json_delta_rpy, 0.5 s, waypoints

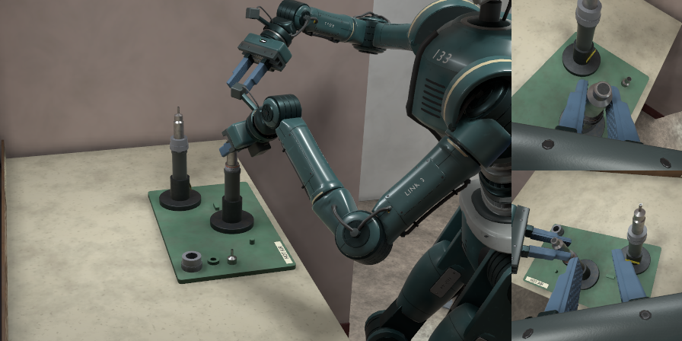R 502 -183 287, 56 56 -61, 71 -70 -1, 34. L 515 -65 186, 49 -59 -64, -77 -64 0, 21. Base. Camera 446 1577 895, 1 -91 -42, -100 -2 2

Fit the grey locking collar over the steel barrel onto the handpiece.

{"right": {"position": {"x": 0.2, "y": -0.1, "z": -0.3}}, "left": {"position": {"x": -0.2, "y": -0.4, "z": 0.1}, "grip": 0.40}}
